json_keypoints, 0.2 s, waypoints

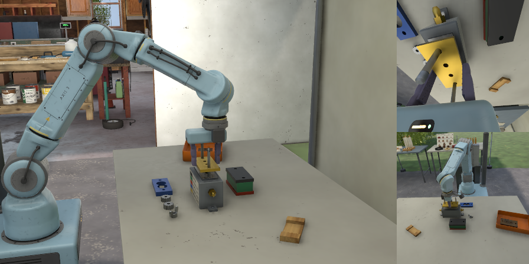R 567 -109 914, 0 1 -100, 100 0 0, 52. Camera 285 -1227 1292, 20 95 -25, 98 -21 -2
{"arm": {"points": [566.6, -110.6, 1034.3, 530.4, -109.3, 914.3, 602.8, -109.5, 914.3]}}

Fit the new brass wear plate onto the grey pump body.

{"arm": {"points": [567.1, -110.6, 1025.4, 535.3, -109.3, 905.5, 598.0, -109.5, 905.2]}}
